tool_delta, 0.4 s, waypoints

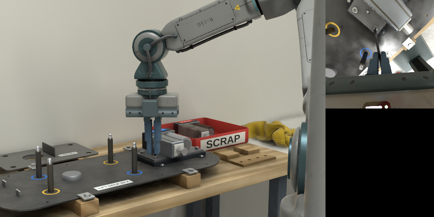R -22 304 1131, 1 100 -2, 99 -2 -12, 5. Camera 1192, 0 19 98, 100 0 0

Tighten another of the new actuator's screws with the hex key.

R505473501502500548495
